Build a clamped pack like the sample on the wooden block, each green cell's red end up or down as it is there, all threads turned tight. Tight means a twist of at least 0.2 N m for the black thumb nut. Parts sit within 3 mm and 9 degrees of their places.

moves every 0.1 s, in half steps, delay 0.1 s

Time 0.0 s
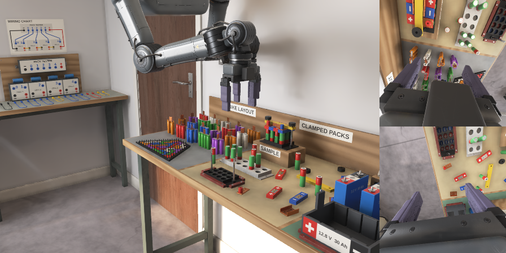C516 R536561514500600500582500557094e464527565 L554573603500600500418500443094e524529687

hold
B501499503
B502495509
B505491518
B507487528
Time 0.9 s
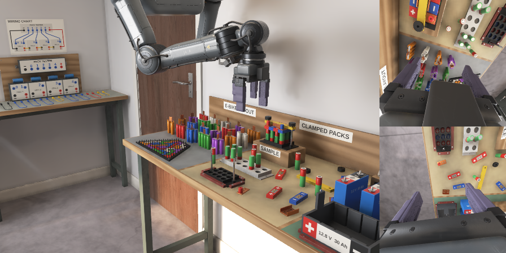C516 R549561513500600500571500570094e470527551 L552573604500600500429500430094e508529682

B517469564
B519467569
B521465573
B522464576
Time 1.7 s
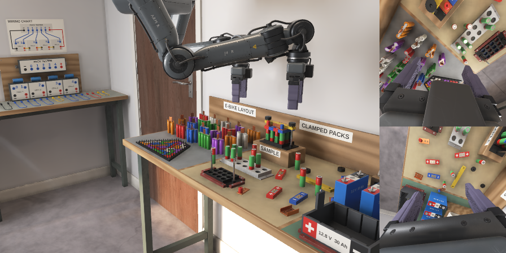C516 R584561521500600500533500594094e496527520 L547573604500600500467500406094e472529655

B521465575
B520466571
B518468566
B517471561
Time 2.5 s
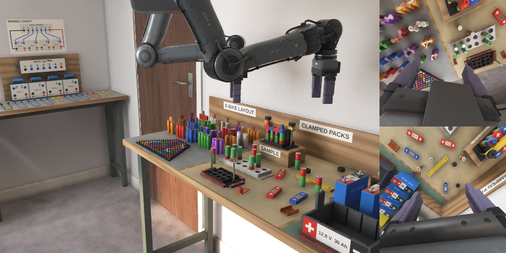C516 R607561539500600500496500600094e526527506 L542573603500600500504500400094e454529623

B506489522
B503494513
B501498505
hold
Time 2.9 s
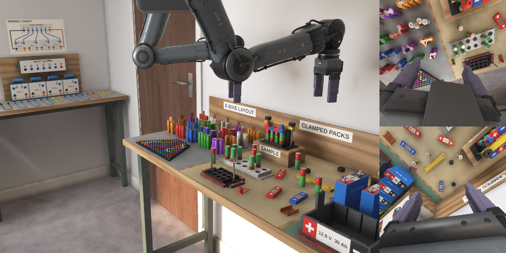C516 R610561542500600500491500600094e530527505 L542573603500600500509500400094e453529619

hold
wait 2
B499500502
B498499506
B496498513
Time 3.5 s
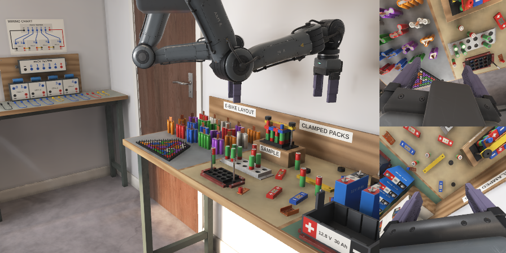C516 R609561543500600500491500600094e529527506 L541573603500600500509500400094e452529618

B493497519
B491496525
B489495532
B487494538
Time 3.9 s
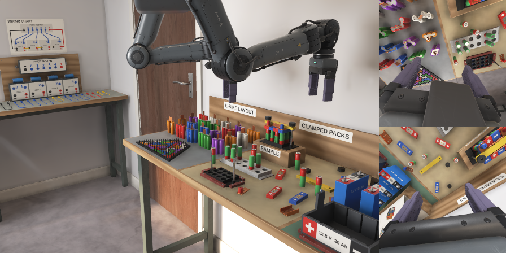C516 R607561549500600500484500599094e529527507 L535573605500600500516500401094e444529614

B485494543
B483493548
B482492553
B480491557
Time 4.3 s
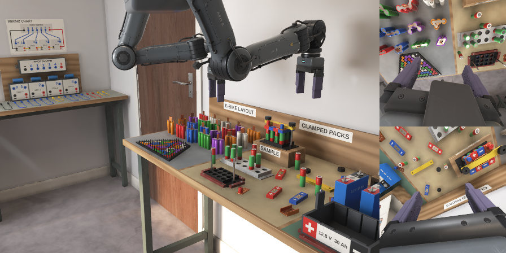C516 R599561563500600500471500596094e528527511 L520573608500600500529500404094e428529603

B479490562
B477489566
B476489570
B475489573
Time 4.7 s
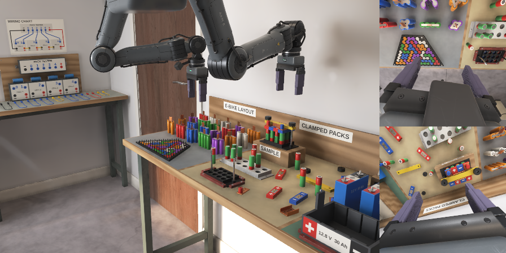C516 R585561580500600500453500588094e526527516 L499573609500600500548500412094e409529586

B474488576
B473487578
B473487579
B473486581
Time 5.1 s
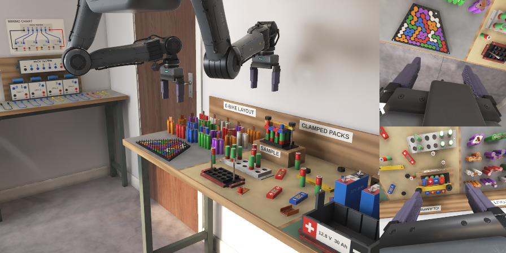C516 R564561597500600500433500574094e522527520 L473573605500600500567500426094e391529560

B472486582
B471487583
B472487583
B472486582
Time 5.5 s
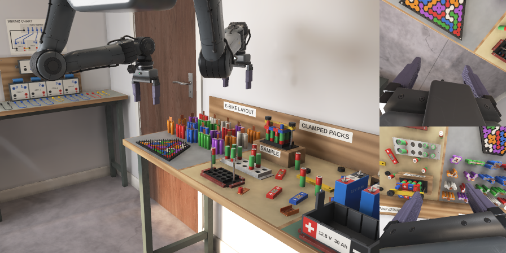C516 R537561609500600500416500555094e516527524 L448573593500600500584500445094e380529529

B472486580
B473487579
B474488577
B475488575
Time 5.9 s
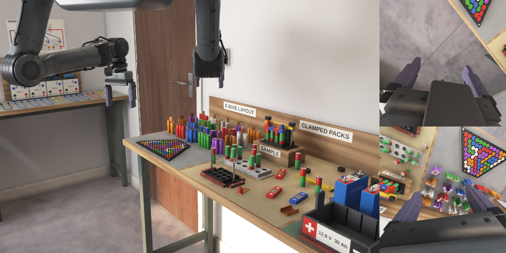C516 R510561614500600500405500532094e511527526 L427573576500600500595500468094e377529497

B476488572
B476489568
B477490564
B479491561
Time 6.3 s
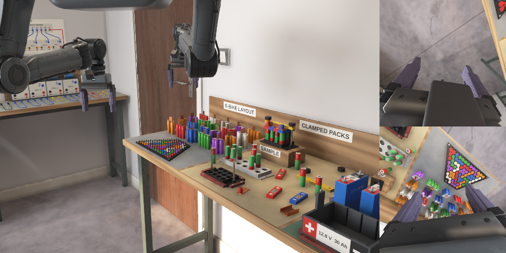C516 R485561612500600500401500511094e506527527 L413573557500600500599500489094e381529470

B481491557
B483492551
B484493546
B486494540
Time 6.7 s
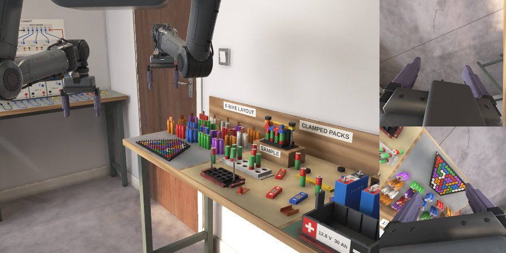C516 R467561608500600500400500494094e501527527 L405573541500600500600500507094e388529451

B488495535
B490496529
B492497523
B494497517
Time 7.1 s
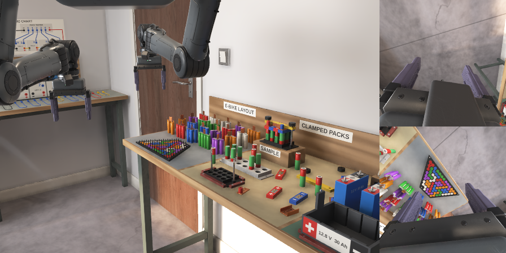C516 R456561603500600500401500483094e499527526 L401573530500600500599500517094e393529440

B496498511
hold
hold
hold
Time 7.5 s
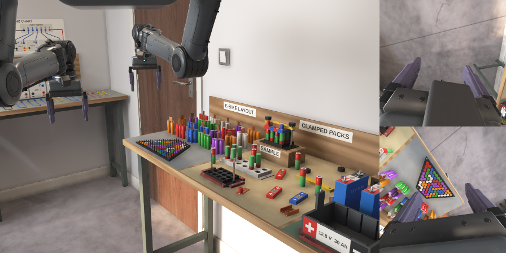C516 R453561602500600500402500481094e499527526 L401573527500600500598500519094e395529438

hold
hold
R500500502
R503498508504500498500
R508494521512502497500
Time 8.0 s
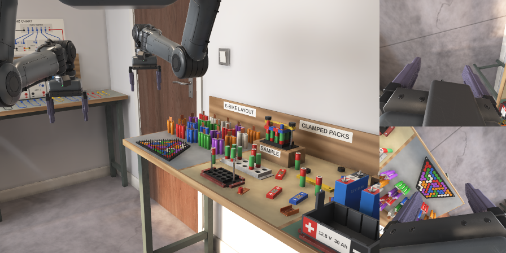C516 R454561602500600500402500481094e499527526 L401573528500600500598500519094e394529438

R513490533518502496500
R514484546527502495500
R516476558533502495500e540496522
R516472564539502496500e548494527
